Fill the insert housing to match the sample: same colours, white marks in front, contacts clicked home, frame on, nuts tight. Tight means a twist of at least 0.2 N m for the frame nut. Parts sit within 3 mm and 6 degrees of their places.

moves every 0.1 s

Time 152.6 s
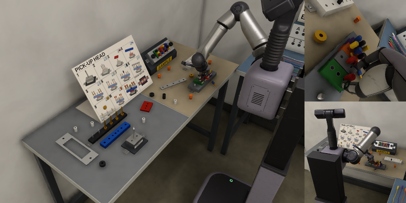C541 R571732570500600500560500580008t513525605i514554605m506538554r491536547e604633569

R500493503m500500505r500498505
R501481510t500499500m500500505r500499505
R502477526m500499503r500500504
R504481544m500499503
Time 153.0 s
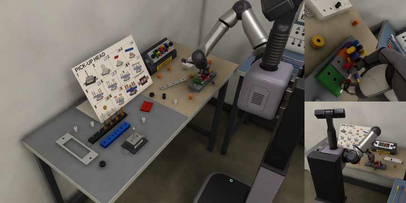C541 R571729572500600500560500580009t513524605i513555605m506537560r491534553e608631570

R505490559
R505496568
R505499572
R506499572
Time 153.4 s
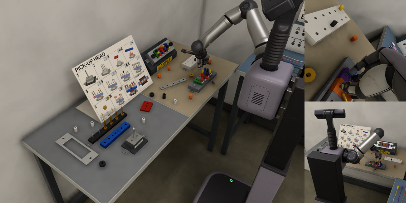C541 R572725593500600499560501580009t512524605i513555605m506536562r491534555e616633574

R506499572
R506499572
R506499572
R506499572
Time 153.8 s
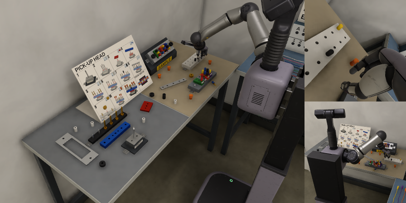C541 R573725616500600499560501580009t512524605i513555605m506536562r491534555e618638577

R506499572
R506499572
R505501568
R504504559
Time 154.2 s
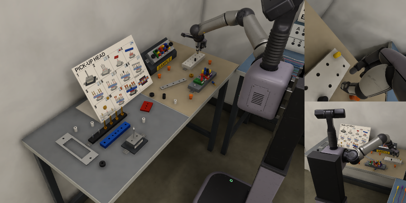C541 R575725640500600499560501580009t512524605i513555605m506536562r491534555e615647580

R503510545
R501518528
R500523514
R500526505
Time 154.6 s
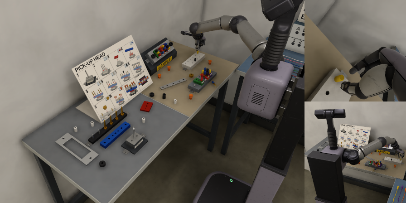C541 R576730652500600499560501580009t512524605i513555605m506536562r491534555e610657581

R500522501
R500514499
hold
hold
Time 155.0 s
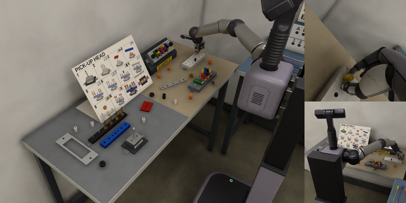C541 R576736652500600500560500580009t512524605i513555605m506536562r491534555e609661581

hold
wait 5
Rt500506500i500496500
hold
Ri500495500
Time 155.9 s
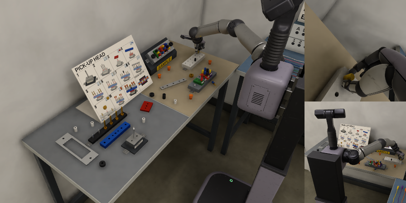C541 R576736652500600500560500580003t513528605i513552605m506536562r491534555e609661581

Rt500505500i500495500
Rt500500499i500495500
Rt500504499i500497499
Rt501508497i501494497m500500498r500500498
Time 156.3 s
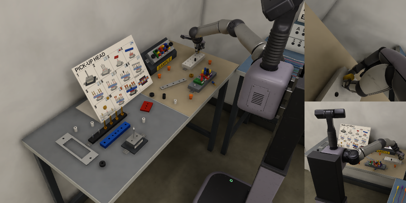C541 R576736652500600500560500580002t512528605i513550606m506536562r491534555e609661581

Rm500500497
R500490498t501509498i501493498r500500497
R500475498m500500497
R500460496m500500497r500500498
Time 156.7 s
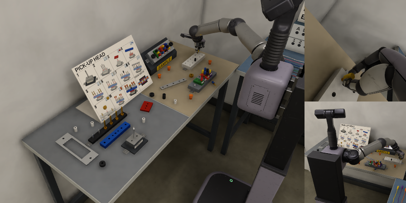C541 R575732652500600500560500580001t513530605i513550605m506536559r491534552e609659581

R500450490r500500498
R498454476m500500497r500500498
R496466456
R494481440r500501498
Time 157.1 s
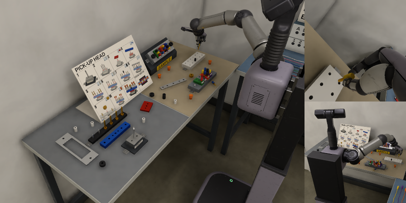C541 R575720646499600500560500580001t513530605i513550606m506537556r491534550e615648581

R493491430m500501498
R492496426
R492498425
R492499425
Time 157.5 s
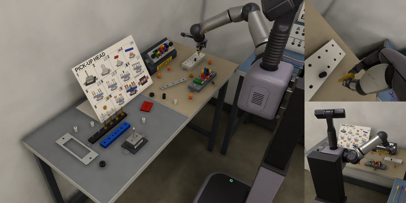C541 R572718621499600501560500580001t513530605i513550606m506538554r491535549e620638578

R492499425
R492500425
R492500424
R492500424
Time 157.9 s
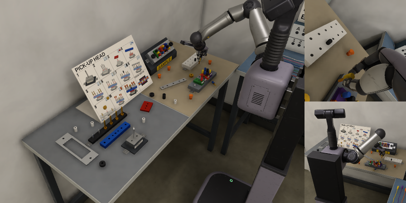C541 R570718598499600501560500580001t513530605i513550606m506538554r491535549e619632574

R492499424
R493503430
R494508440
R496516456
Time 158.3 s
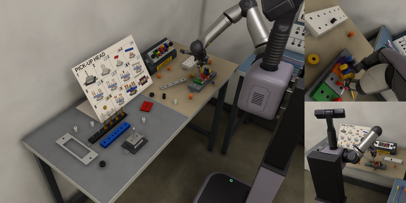C541 R568719577500600501560500580001t513530605i513550606m506538554r491535549e612629570

R497523473
R499523487
hold
R500507498
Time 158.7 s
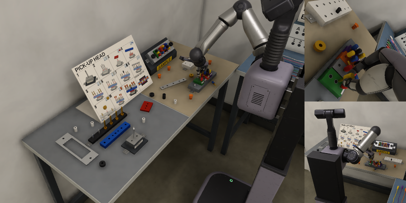C541 R568726572500600500560500580001t513530605i513550606m506538554r491535549e606631569

hold
hold
hold
R499501499
R499504499
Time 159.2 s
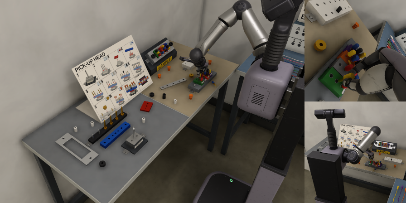C541 R568726572500600500560500580001t513530605i513550606m506538554r491535549e606631569

R499507499
R500509499
R500508499
hold
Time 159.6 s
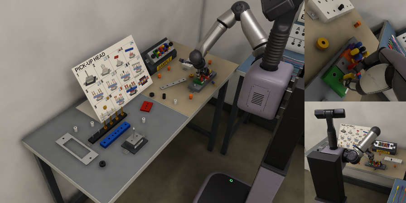C541 R568729572500600500560500580001t513530605i513550606m506538554r491535549e604633569

hold
hold
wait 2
R500501498t501511496i502488496r500501499
R499503497t501515494i503484493
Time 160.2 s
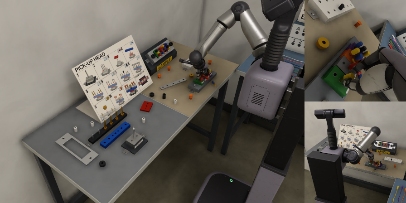C541 R568729572500600500560500580001t513530605i513550606m506538554r491535548e604633569

R499505497r500501499
R499507498t501516494i503484493m500500499
Ri503485494r500500499
R500505499
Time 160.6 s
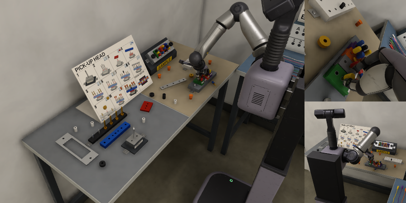C541 R568731572500600500560500580000t512530604i514549605m506538553r491536547e603634569

hold
Rt502512496i501488496
Rt501504499i500496499
R500499499t501499500i499501500
Rt500498500i499502500
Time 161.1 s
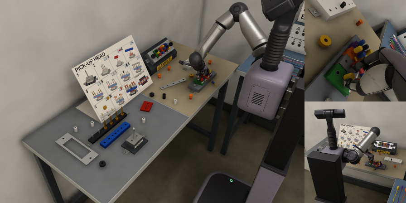C541 R568731572500600500560500580002t512530605i515550605m506538553r491536547e603634569

Rt500497500i499503500
Rt501496500i500503500
hold
Rt500497500i499501500m500499504r500499504
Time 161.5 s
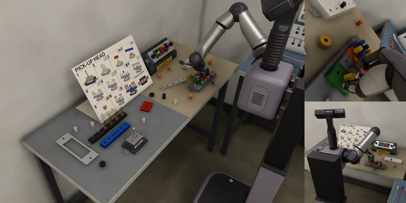C541 R568731572500600500560500580006t512526605i515553605m506538553r491536547e603634569

Rt500498500m500500505
R500492502i498501500m500500505r500500505
R500481509m499500505r500499505
R501476524m499500502
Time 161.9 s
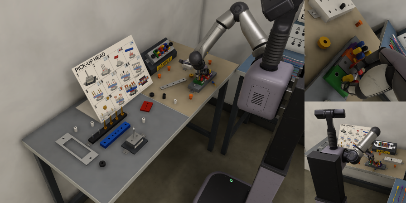C541 R568730573500600500560500580009t512524604i513555605m506537559r491535552e604633569

R502481542m500500502r500499503
R503490558m500500502
R503496567
R503499570
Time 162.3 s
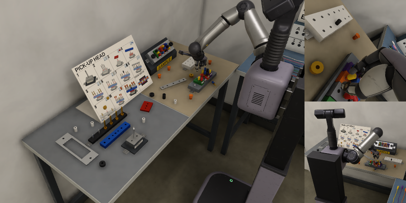C541 R568725586500600500560501580009t512524604i513555605m505537561r492534555e612633573

R503499570m500500501
R503499570
R503499570
R503501566
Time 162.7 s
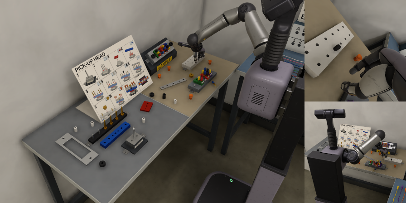C541 R568725611500600499560501580009t512524604i513555605m505537562r492534555e615638576

R503505557
R502511543
R501518527
R500523513
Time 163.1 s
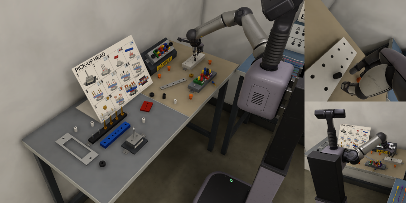C541 R569728627500600499560501580009t512524604i513555605m505537562r492534555e613644579

R500525505
R500521501
R500513499
R500506498
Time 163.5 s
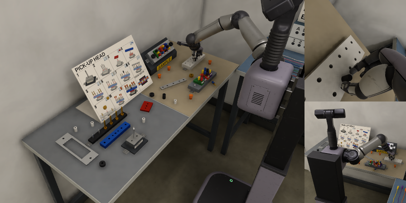C541 R569735629500600500560500580009t512524604i513555605m505537562r492534555e610649579

hold
hold
hold
Rt500505500i500495500
R500499499
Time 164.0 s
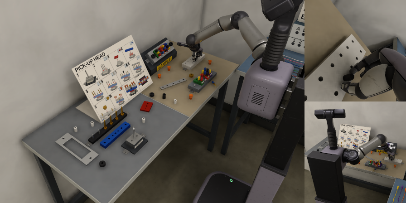C541 R569736629500600500560500580008t512524605i513554606m505537562r492534555e610649579

Rt500505500i500494500
Rt500505500i501494500
Rt500501500i500497500
Rt501505498i501494498m500500499r500500499
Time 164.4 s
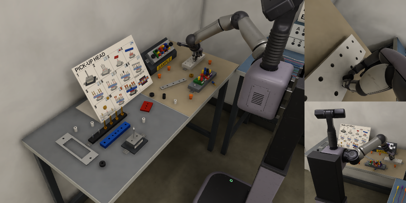C541 R569736629500600500560500580002t512528605i513550606m505537562r492534555e610649579

Rt501507497i501493497m500500497r500500497
hold
R500491499t501509498i502492498m500500497
R500476499i501492498m500500497r500500498
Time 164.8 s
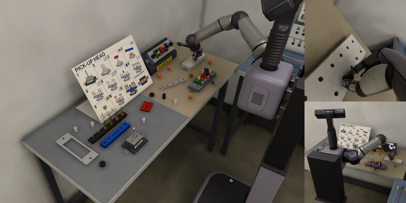C541 R569736629500600500560500580001t513529604i513549605m505537559r492534553e610649579

R500461496r500500498
R500451491
R498455477i502491497m500500497r500500498
R497467459
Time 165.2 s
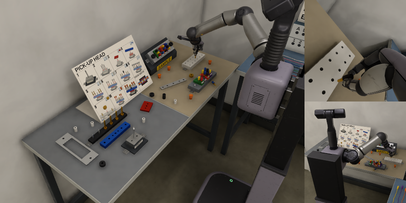C541 R569723627499600500560500580001t513529605i513549606m505537557r492534550e614642578

R495481442
R494491433r500501499
R493496429
R493498427
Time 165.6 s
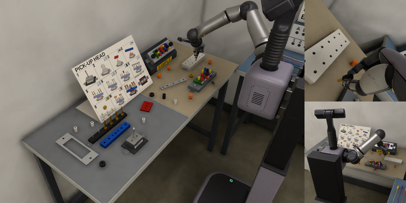C541 R567718608499600500560500580001t513529605i514549606m505537555r492535549e616634575

R494499426
R494500426
R494503433
R495508443
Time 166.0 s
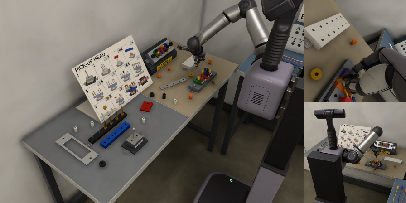C541 R565718587499600501560500580001t513529605i514549606m505537554r492535549e611630570

R497515459
R498522475
R499522488
R500516495
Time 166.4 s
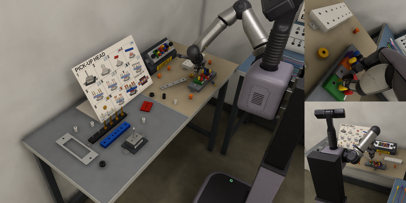C541 R564724575500600500560500580001t513529605i514549606m505537554r492535549e605631568

hold
hold
hold
hold
R500500499
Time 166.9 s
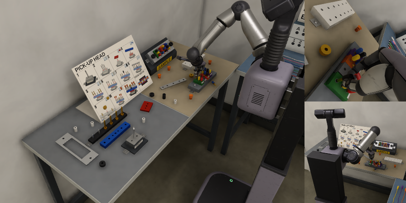C541 R565726574500600500560500580001t513529605i514549606m505537554r492535549e604632569

R500502500
R501505500
R501507500
R500506499
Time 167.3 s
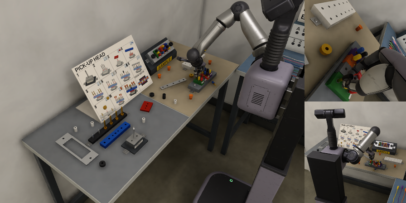C541 R565728575500600500560500580001t513529605i514549606m505537554r492535549e604633569

hold
hold
hold
hold
R500501498t502513496i501488496r500501499
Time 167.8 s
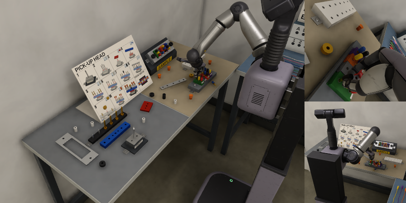C541 R565729575500600500560500580001t513529605i514549606m505537554r492535549e603633569

R501504498t503517494i502484494m500501499
R500506498i502483493r500501499
R500507499
R500506499m500500499r500500499
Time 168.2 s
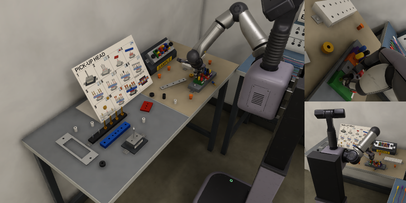C541 R565730574500600500560500580001t514530605i513549606m505538554r492536548e602634569

R500505499
hold
Rt501513496i502487496
R500500499t501504499i501496499
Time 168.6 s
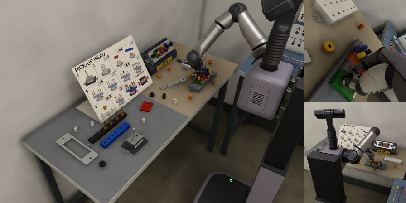C541 R565731574500600500560500580001t514530605i513549606m506538553r492536547e602635569

R500499499t500499500i500501500
Rt500498500i500502500
Rt500497500i499503500
Rt500496500i499504500
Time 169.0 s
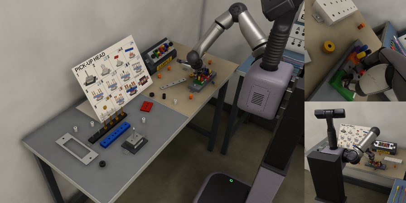C541 R565731574500600500560500580004t513527605i513551606m506538553r492536547e602635569

Rt500495499i500505499m500499504r500499504
Rt500497499i500503499r500498505
Rt499499500m500499507r500498506
R502494498r500499505
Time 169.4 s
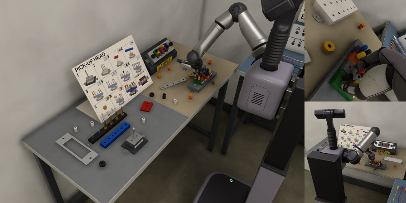C541 R565731574500600500560500580010t513523604i513555605m506536557r492534552e602635569

R506486498502501502500m500501503
R510482497504504505500m500500502
R513484496508507509500m500500502r500500501
R513489495511510513500
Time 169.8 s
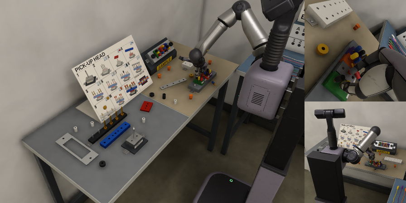C541 R567727574495600503563500578009t513524605i513555605m506536561r492534555e606631569

R514494494513511514500
R514497494515512515500
R515498494515512515500
R516499494516512514500
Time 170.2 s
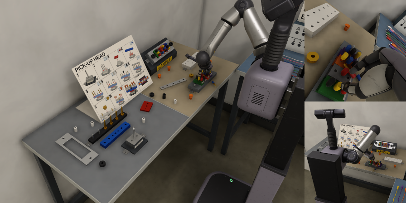C541 R571725573480596520572500570009t513524605i513555605m506536562r492534555e607628567

R517500493516512514500
R516501493517512513500
R516501493517513513500
R514502494518513512500
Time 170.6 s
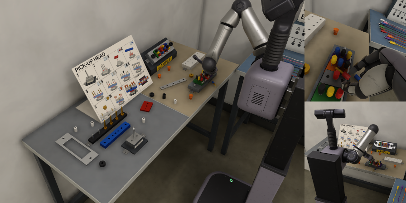C541 R576725572470587540580500559009t513524605i513555605m506536562r492534555e603628565

R513503494518513511500
R512505495517511510500
R512509495513508507500
R511510496508505505500
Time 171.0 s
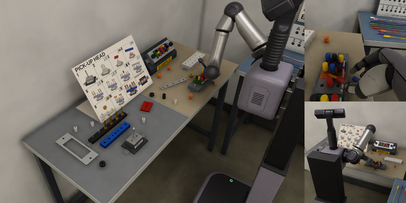C541 R580726571467574558587500549009t513524605i513555605m506536562r492534555e594632562

R508507497504503502500
hold
R501501499
hold
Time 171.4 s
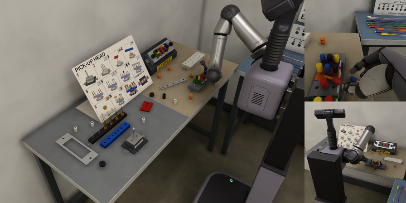C541 R582728571467572562588500547009t513524605i513555605m506536562r492534555e592634561

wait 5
R500500499
hold
hold
R497506506501499500500
R494512512502499501500
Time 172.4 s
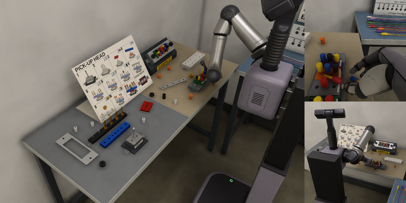C541 R582729571467571562588500547009t513524605i513555605m506536562r492534555e591635561

R492516516
R492516515501499501500
R495511510
hold
